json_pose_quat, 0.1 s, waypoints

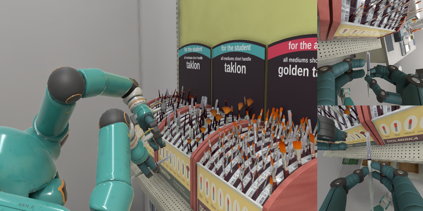R 395 124 193, 22 69 -69, 59 -66 -47, 3, tips 0 -10 145, 12 9 146, -12 10 146. L 425 177 243, 53 -51 -68, 9 -76 64, 19, tips 0 19 129, 12 -17 130, -12 -17 130. Camera 564 -833 520, -14 98 -15, 99 14 -2
{"right": {"position": [0.395, 0.124, 0.193], "rotation": [0.327, -0.884, -0.252, -0.220], "gripper": 0.003, "thumb": [0.000, -0.010, 0.145], "index": [0.012, 0.009, 0.146], "middle": [-0.012, 0.010, 0.146]}, "left": {"position": [0.425, 0.177, 0.243], "rotation": [0.317, 0.907, 0.134, 0.243], "gripper": 0.019, "thumb": [0.000, 0.019, 0.129], "index": [0.012, -0.017, 0.130], "middle": [-0.012, -0.017, 0.130]}}

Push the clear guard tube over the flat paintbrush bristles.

{"right": {"position": [0.396, 0.133, 0.188], "rotation": [0.317, -0.877, -0.290, -0.215], "gripper": 0.000, "thumb": [0.000, 0.004, 0.137], "index": [0.012, -0.003, 0.140], "middle": [-0.012, -0.004, 0.140]}, "left": {"position": [0.420, 0.187, 0.248], "rotation": [0.318, 0.908, 0.131, 0.241]}}
